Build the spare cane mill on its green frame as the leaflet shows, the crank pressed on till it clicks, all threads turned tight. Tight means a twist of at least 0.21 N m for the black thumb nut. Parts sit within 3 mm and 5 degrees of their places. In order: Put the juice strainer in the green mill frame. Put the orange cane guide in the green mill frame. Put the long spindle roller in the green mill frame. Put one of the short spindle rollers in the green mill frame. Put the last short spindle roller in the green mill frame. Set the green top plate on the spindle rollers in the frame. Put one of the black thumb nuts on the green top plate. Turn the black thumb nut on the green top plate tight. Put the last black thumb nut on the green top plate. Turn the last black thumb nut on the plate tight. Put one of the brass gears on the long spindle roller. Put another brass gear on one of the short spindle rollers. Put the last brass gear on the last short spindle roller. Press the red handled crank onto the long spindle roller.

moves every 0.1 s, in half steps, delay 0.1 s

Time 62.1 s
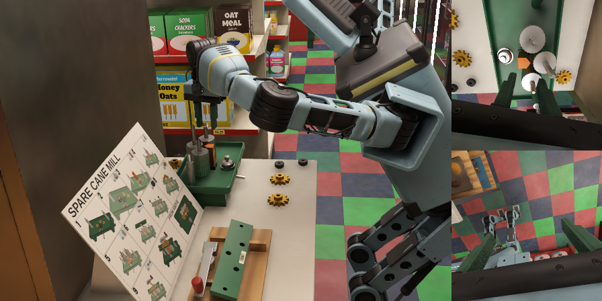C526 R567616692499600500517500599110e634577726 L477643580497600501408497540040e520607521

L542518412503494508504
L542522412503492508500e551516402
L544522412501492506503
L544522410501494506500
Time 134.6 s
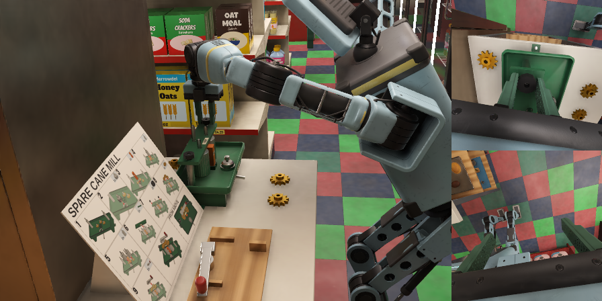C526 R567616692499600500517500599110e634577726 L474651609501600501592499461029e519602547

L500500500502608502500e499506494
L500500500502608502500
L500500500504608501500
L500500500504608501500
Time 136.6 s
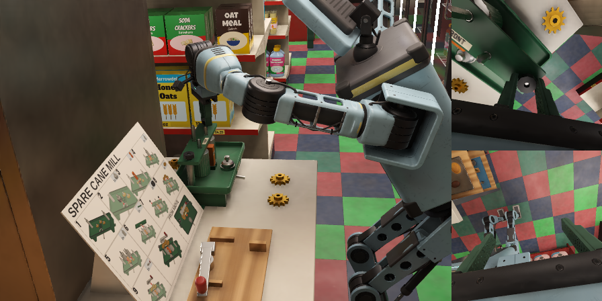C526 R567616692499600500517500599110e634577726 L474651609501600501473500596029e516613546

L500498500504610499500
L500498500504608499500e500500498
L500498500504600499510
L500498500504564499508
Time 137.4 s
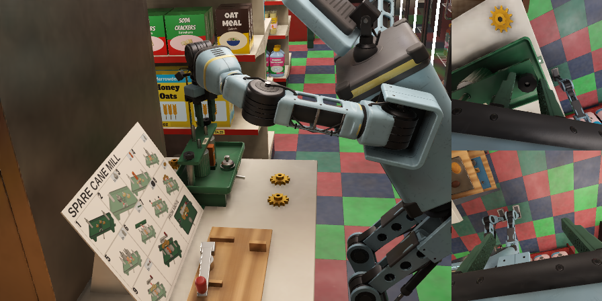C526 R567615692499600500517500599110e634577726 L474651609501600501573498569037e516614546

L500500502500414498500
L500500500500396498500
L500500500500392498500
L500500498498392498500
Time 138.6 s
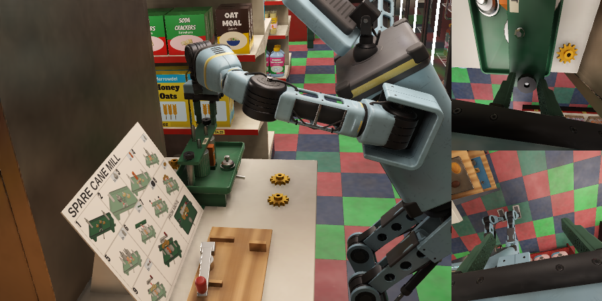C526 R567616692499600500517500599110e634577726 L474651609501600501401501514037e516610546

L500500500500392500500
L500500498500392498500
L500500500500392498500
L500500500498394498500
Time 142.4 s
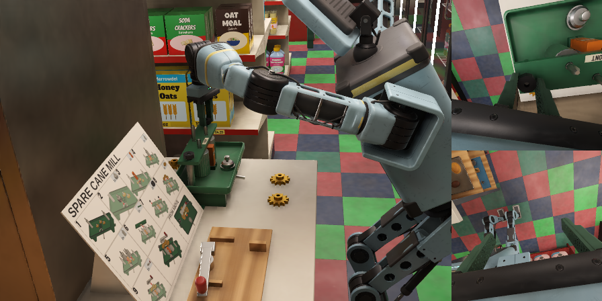C526 R567616692499600500517500599110e634577726 L474651609500600500432500427029e517608546

L500498500504608499500
L500498500504608499500e497506496
L500498500504608499500
L500498500504608499500
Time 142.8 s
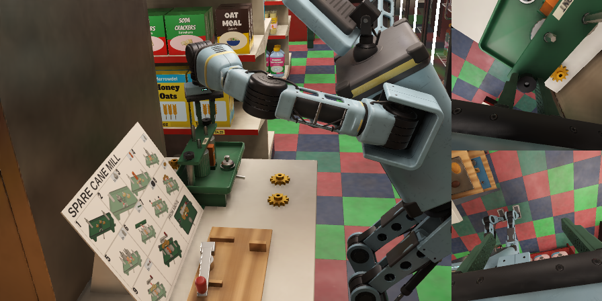C526 R567615692499600500517500599110e634577726 L474651609500600500401500489029e517610546

L500498500502608500500
L500498500502608500500
L500498500502608500500
L500498500502606500500
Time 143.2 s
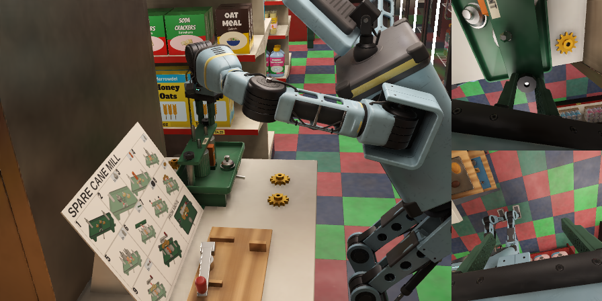C526 R567616692499600500517500599110e634577726 L474651609501600501423500564029e516612546

L500498500502608502500
L500498500502608502500e500500498
L500498500502608502500
L500498500504608501500
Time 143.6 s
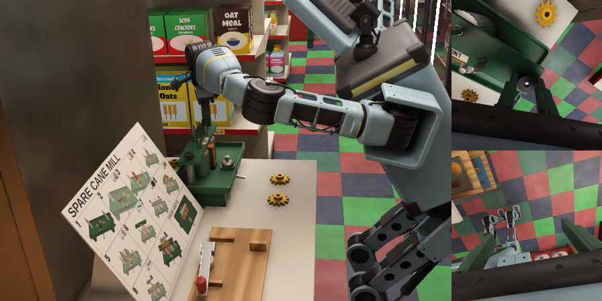C526 R567616692499600500517500599110e634577726 L474651609501600500493500600029e516613546

L500498500504608501500
L500498500504600501510
L500498500504562499508
L500498500502524500500
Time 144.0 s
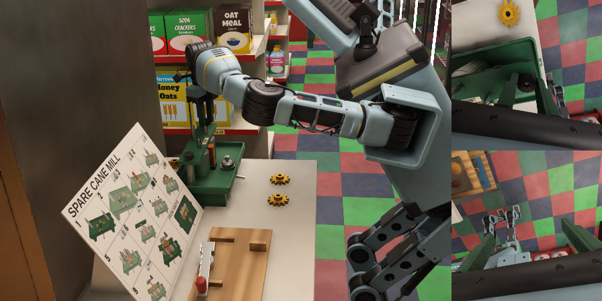C526 R567615692499600500517500599110e634577726 L474651609501600501565499576036e515614546

hold
L500500502500492500500
L500502502500454500500
L500500500500414498500
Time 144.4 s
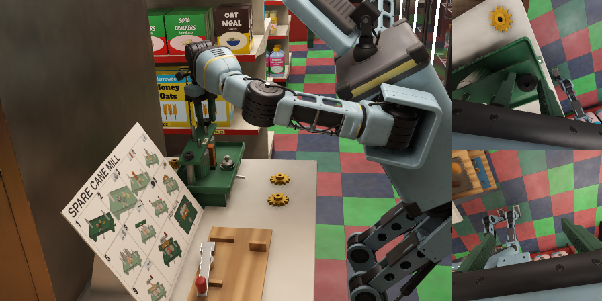C526 R567616692499600500517500599110e634577726 L474651609501600501572498570037e515614546

L500500500500396498500
L500500500500394498500e502488500
L500500500500392498500
L500500498498390500500
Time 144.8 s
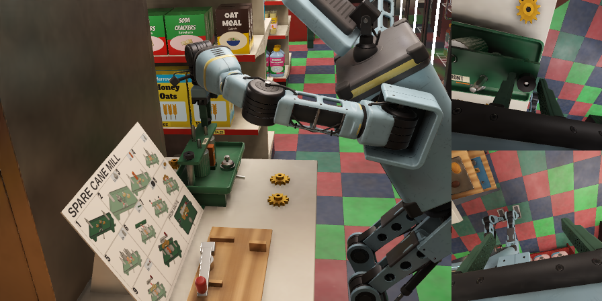C526 R567615692499600500517500599110e634577726 L474651609501600502499498600037e516612546

L500500500498392498500
L500500500500392498500
L500500500500392500500
L500500500500392500500
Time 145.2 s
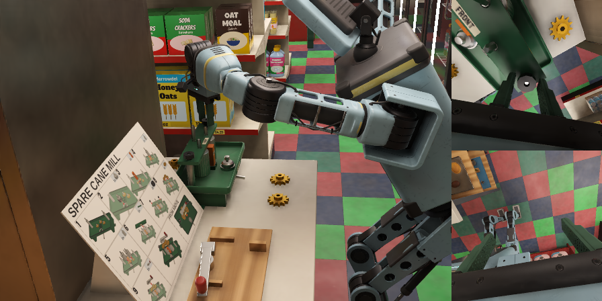C526 R567616692499600500517500599110e634577726 L474651609501600501434500575037e516612546

L500500500500392498500
L500500500500392498500e502488502
L500500500498392498500
L500500500498394498500
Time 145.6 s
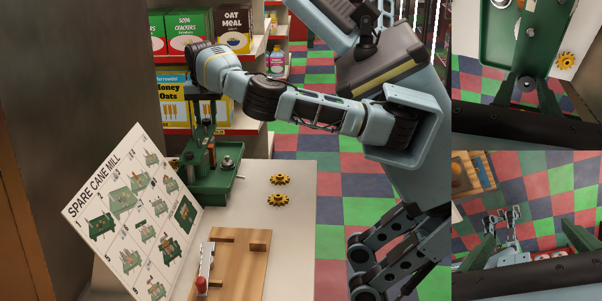C526 R567616692499600500517500599110e634577726 L474651609501600502400501504037e516610545

L500500500500394498500
L500500500500392500500
L500500500498390500500
L500500500498392498500e505484505
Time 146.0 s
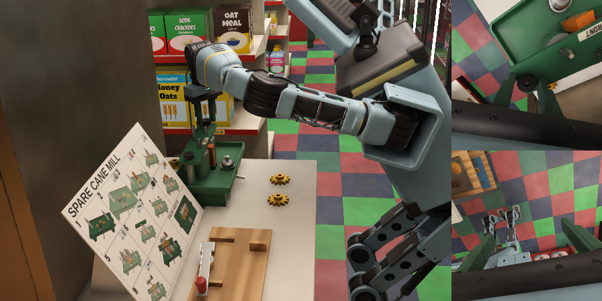C526 R567616692499600500517500599110e634577726 L474651609501600502428502431037e517608545

L500500500500392498500
L500498500500392498500
L500498500500392498500
L500500500498392500500
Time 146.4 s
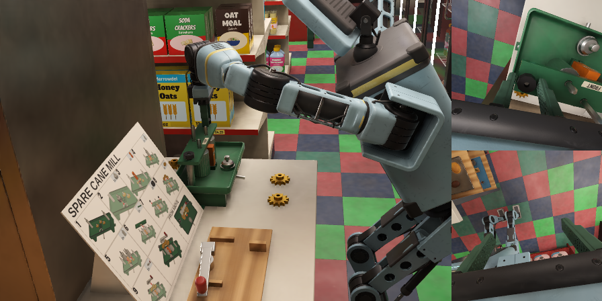C526 R567616692499600500517500599110e634577726 L474651609501600502500502400037e518606546

L500502500498392498500
L500500500500392498500
L500500500500392500500e506482501
L500500500498392498500
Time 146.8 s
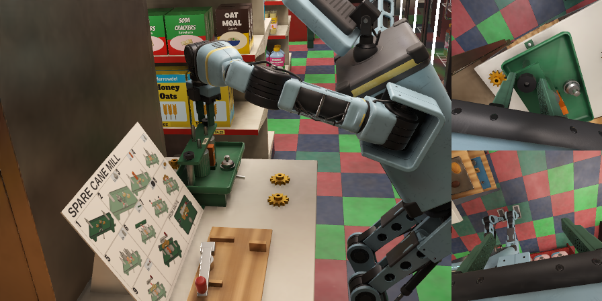C526 R567616692499600500517500599110e634577726 L474651609501600502572500431037e519604546

L502500500498392498500
L500500500500400498500
L500500500500436500500
hold
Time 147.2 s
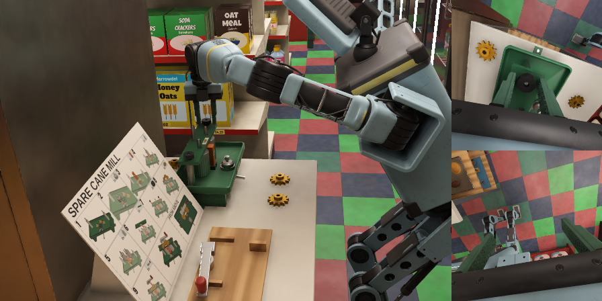C526 R567616692499600500517500599110e634577726 L474651609501600502600499509037e520600547

hold
L500500500500500500486
hold
hold
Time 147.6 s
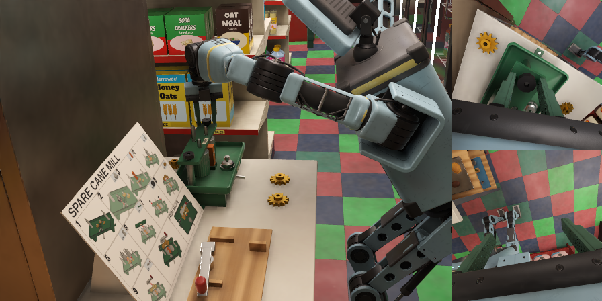C526 R567616692499600500517500599110e634577726 L474651609501600501599499513030e520600547

hold
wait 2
L500500500500546500490
L500500500500590500500
L500500500502606500500
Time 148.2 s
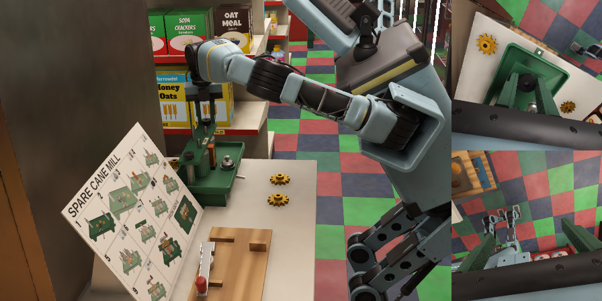C526 R567616692499600500517500599110e634577726 L474651609501600501600499500029e520601547

L500500500502608502500
L500500500502608502500
L500500500502608502500
L500498500502608502500e497506496
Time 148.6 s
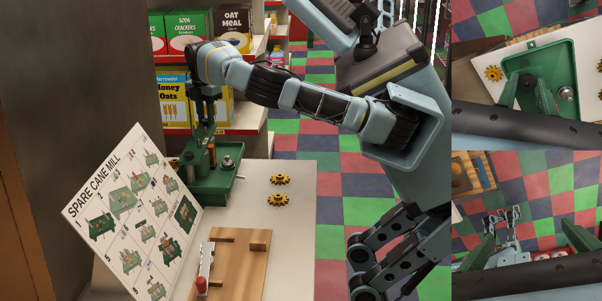C526 R567616692499600500517500599110e634577726 L474651609501600501570500428029e519604546

L500498500504608501500
L500498500504608501500
L500498500504608501500
L500498500504608501500
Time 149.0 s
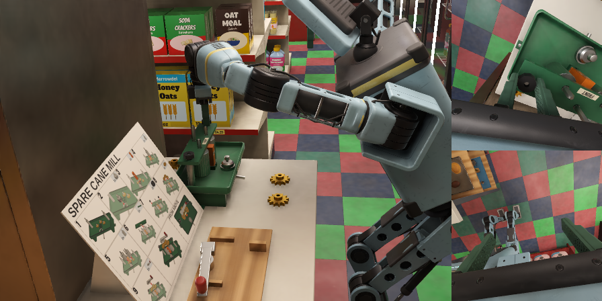C526 R567616692499600500517500599110e634577726 L474651609501600500496500400029e518606547

L500498500506608501500
L500498500506608499500
L500498500504606499500
L500498500504606499500
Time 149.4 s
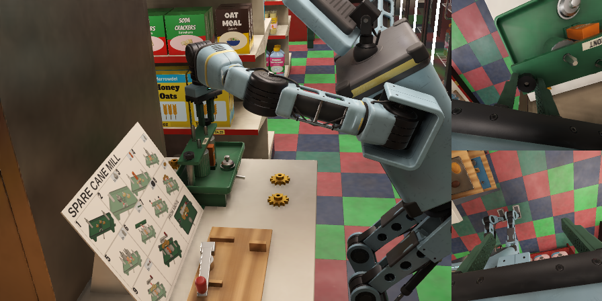C526 R567616692499600500517500599110e634577726 L474651609500600500419500442029e517609546

L500498500504608499500e499502496
L500498500504610499500
L500498500502608500500
L500498500502608500500
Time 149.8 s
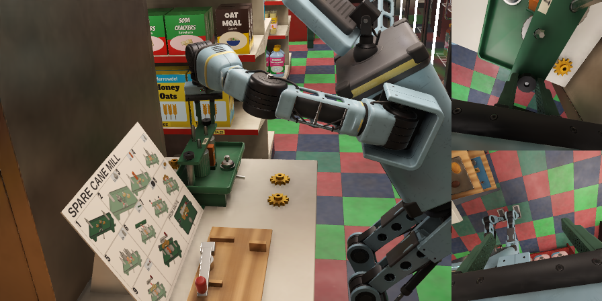C526 R567616692499600500517500599110e634577726 L474651609500600501402500519029e516610545

L500498500502608500500
L500498500502608500500
L500498500502608500500
L500498500502608500500
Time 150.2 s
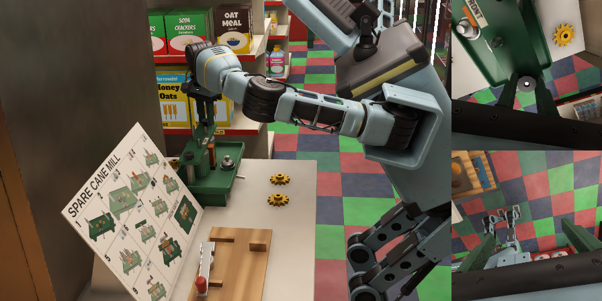C526 R567615692499600500517500599110e634577726 L474651609501600501437500578029e516612546

L500498500502608500500
L500498500504608499500
L500498500504610501500
L500498500504610501500
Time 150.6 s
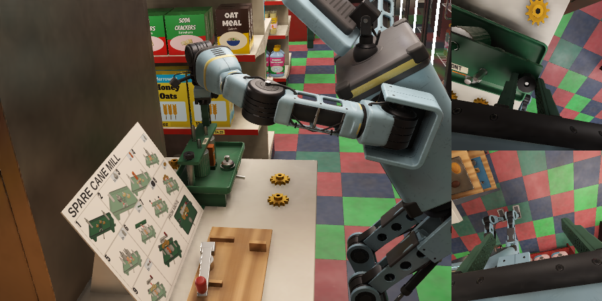C526 R567616692499600500517500599110e634577726 L474651609501600500512500599029e516614546

L500496500504602499510
L500496500504562499508
L500498500502522500500
hold
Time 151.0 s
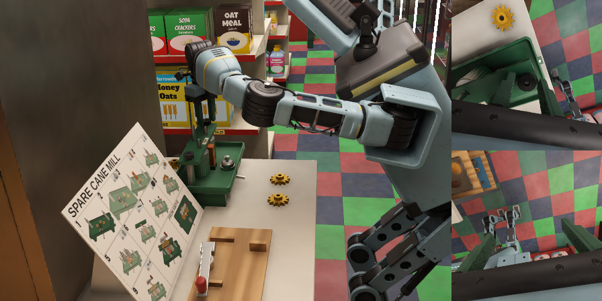C526 R567615692499600500517500599110e634577726 L474651609501600501572499570037e515615546

L500502502502492500500
L500502502502454500500e501492496
L500500500500414498500
L500498500498398498500
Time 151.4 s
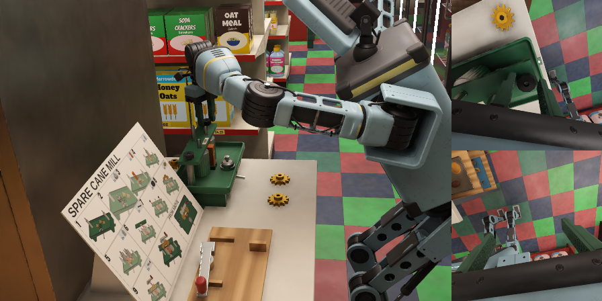C526 R567615692499600500517500599110e634577726 L474651609501600502562498578037e515614546

L500502500498394498500
L500502500500392500500
L500500500500392500500
L500498500500390498500
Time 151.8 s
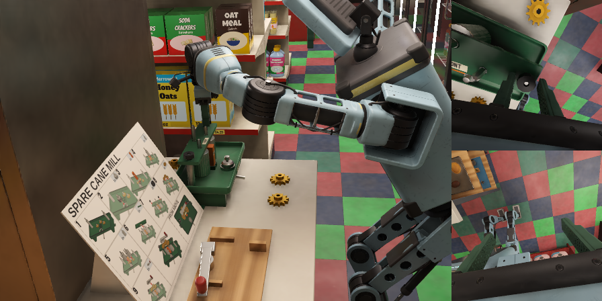C526 R567616692499600500517500599110e634577726 L474651609501600501489499599037e516613546

L500500500500392498500
L500500500500392498500e504488497
L500500500498394498500
L500498500498394498500
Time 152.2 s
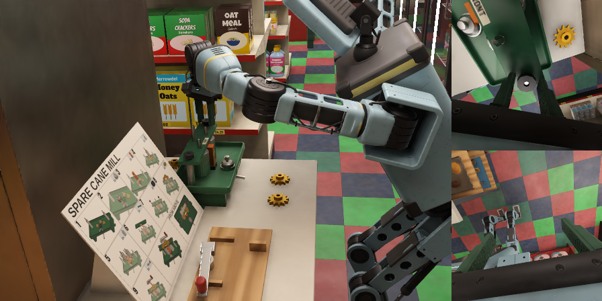C526 R567616692499600500517500599110e634577726 L474651609501600502420500560037e516611546

L500500500500392500500
L500500500500392500500
L500500500500392498500
L500500500500392498500
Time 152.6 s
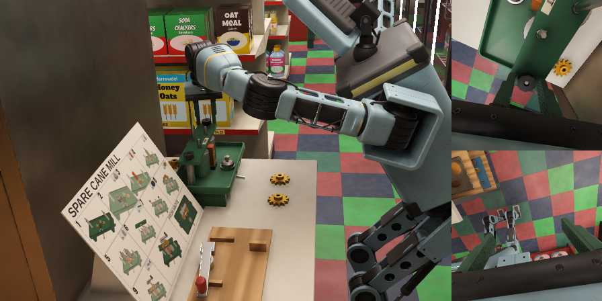C526 R567615692499600500517500599110e634577726 L474651609501600502403501475037e517610546

L500500500498392498500e504488501
L500500500498392498500
L500500500500392500500
L500500500500390500500
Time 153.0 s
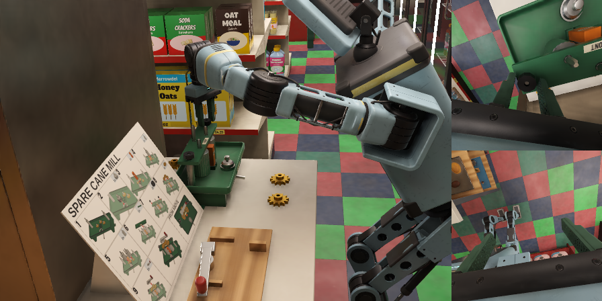C526 R567615692499600500517500599110e634577726 L474651609501600501443502418037e517608546

L500500500500392498500
L500500500498394498500e507484503
L500500500498392498500
L500498500500392498500
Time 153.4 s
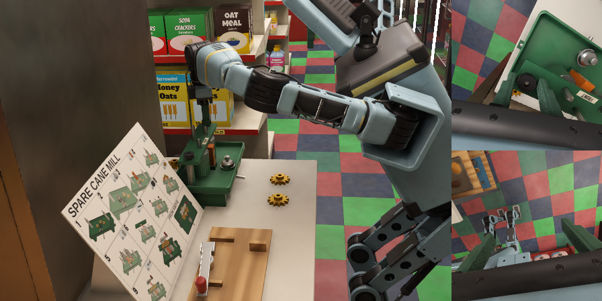C526 R567615692499600500517500599110e634577726 L474651609501600501520501402037e518606546

L502502498500392498500
L500500498498392498500
L500500500498394498500
L500500502500392500500
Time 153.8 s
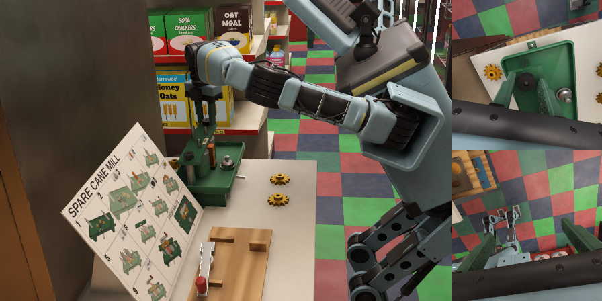C526 R567616692499600500517500599110e634577726 L474651609501600501590500456037e519602546

L500500500500398500500e508482501
L500498500500436498500
hold
L500500500500498500500
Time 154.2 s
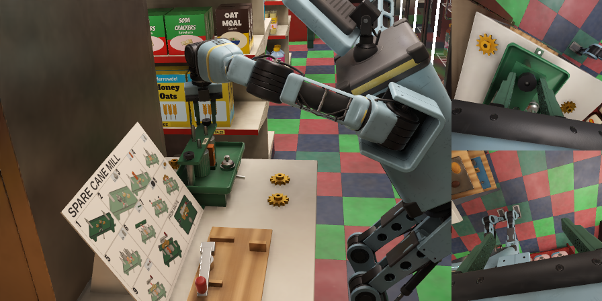C526 R567616692499600500517500599110e634577726 L474651609501600502599499513037e520600547

L500500500500500500486
L500500500
hold
hold
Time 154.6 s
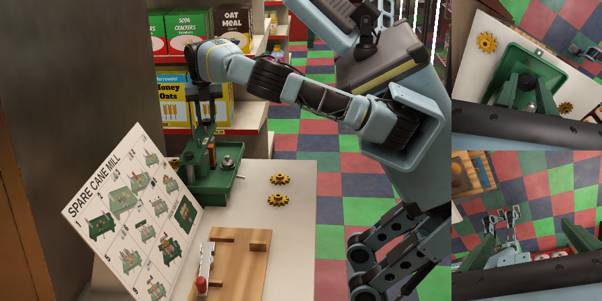C526 R567615692499600500517500599110e634577726 L474651609501600502599499513029e520600547

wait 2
L500500500500546500490
L500500500500590502500
L500500500502608502500
L500500500502608502500
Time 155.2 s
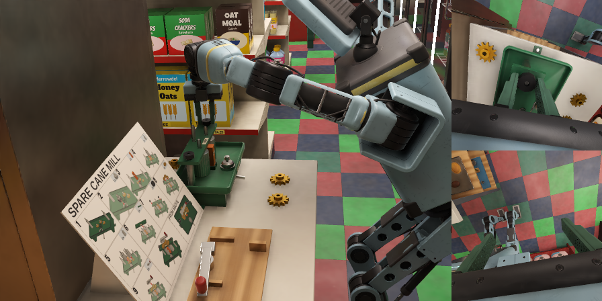C526 R567616692499600500517500599110e634577726 L474651609501600501598499480029e520602547

L500500500502608502500
L500500500502610502500
L500500500505608503500
L500500500504610501500
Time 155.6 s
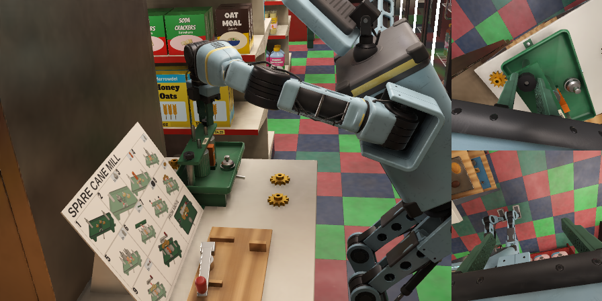C526 R567616692499600500517500599110e634577726 L474651609502600500554499416029e518605547

L500500500504610501500e497506494
L500500500504608501500
L500500500504608501500
L500500500506608501500
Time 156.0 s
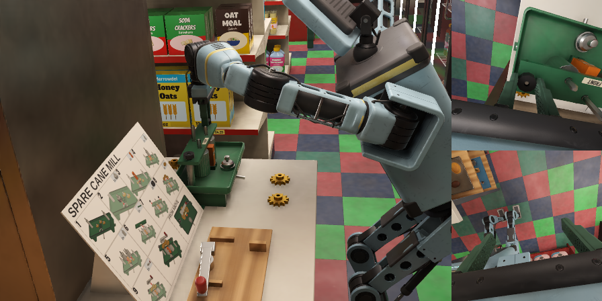C526 R567615692499600500517500599110e634577726 L474651609501600500475500403029e518606547

L500498500506608499500
L500498500504608499500
L500498500504606499500
L500498500504608499500
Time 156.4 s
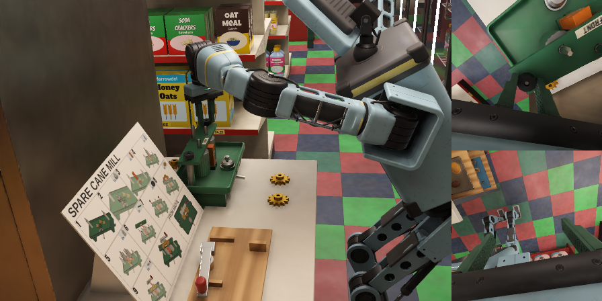C526 R567616692499600500517500599110e634577726 L474651609500600500413500451029e517609546

L500498500504608499500
L500498500502608500500
L500498500502608500500
L500498500502608500500e500500500
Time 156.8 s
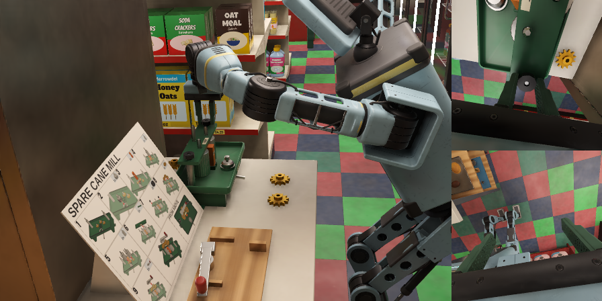C526 R567616692499600500517500599110e634577726 L474651609500600501405500530029e516611546

L500498500502608500500
L500498500502608500500
L500498500502608500500
L500498500502608502500
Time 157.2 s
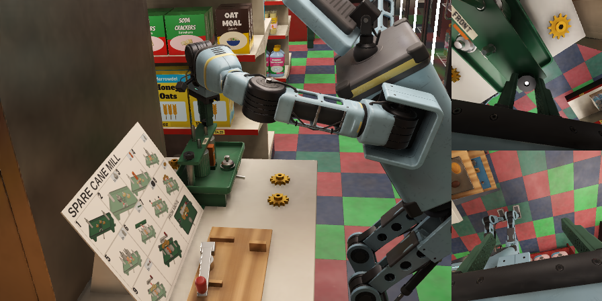C526 R567616692499600500517500599110e634577726 L474651609501600501465500594029e516613546

L500498500504608501500
L500498500504602501510
L500498500504564499508
hold
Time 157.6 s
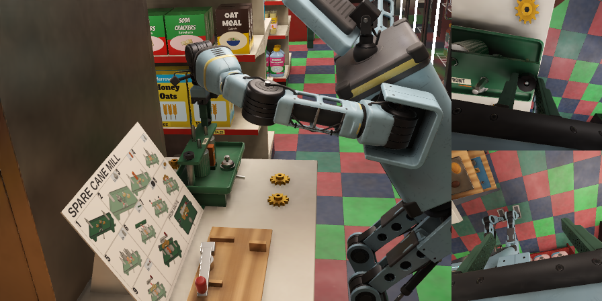C526 R567616692499600500517500599110e634577726 L474651609501600500538499592036e515614546

hold
L500500502500492500500
L500500502500458500500
L500500500500422500500
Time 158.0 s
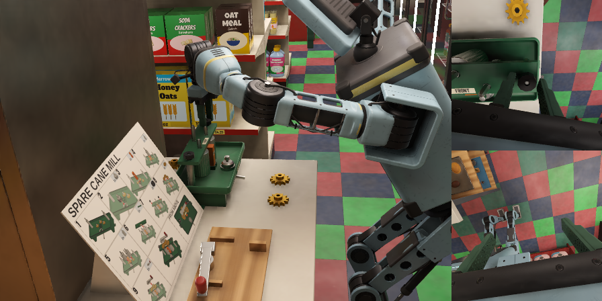C526 R567616692499600500517500599110e634577726 L474651609501600501540498592037e515614546

L500500498500402500500
L500500500500400498500e504488497
L500500500500400498500
L500500500498400498500
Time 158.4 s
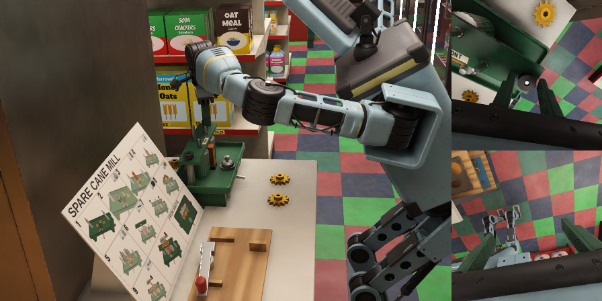C526 R567616692499600500517500599110e634577726 L474651609501600502475498597037e516613545

L500500500498398498500
L500500502500400500500
L500500500500400500500
L500500500500406498500
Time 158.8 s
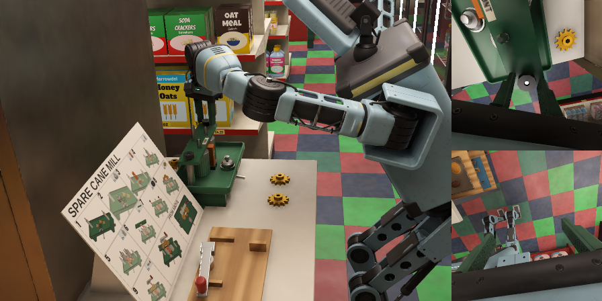C526 R567616692499600500517500599110e634577726 L474651609501600502416500554037e516611546

L500500500500442498500
L500500500500480500500
hold
L500500500500500500463
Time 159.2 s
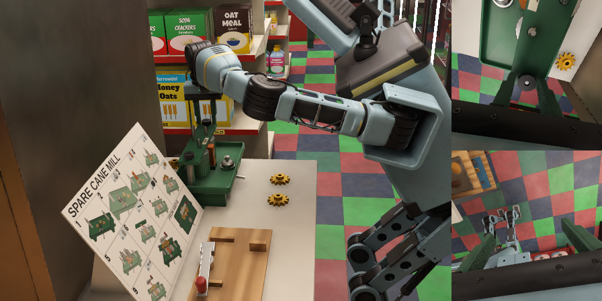C526 R567616692499600500517500599110e634577726 L474651609501600502401501511037e516611545

L500500500
hold
hold
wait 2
L500500500500524500500
